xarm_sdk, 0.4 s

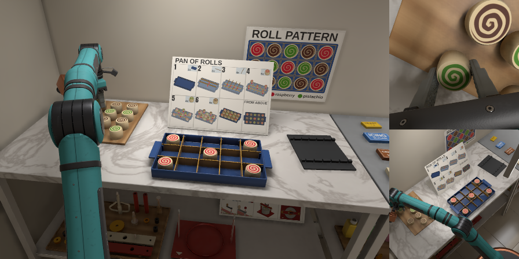R 941 283 50, 0 -1 -100, -74 -67 1, 47. Base. Camera -149 -205 599, 85 4 -52, 6 -100 2
arm.set_servo_cartesian([941.2, 283.4, 50.5, 179.7, -0.2, -47.7])
arm.set_gripper_position(360)
base.move(0.0, 0.0, 0.0)

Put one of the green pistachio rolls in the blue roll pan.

arm.set_servo_cartesian([911.8, 226.1, 102.1, 180.2, -0.2, -47.7])
arm.set_gripper_position(336)
base.move(0.0, -0.1, 0.0)
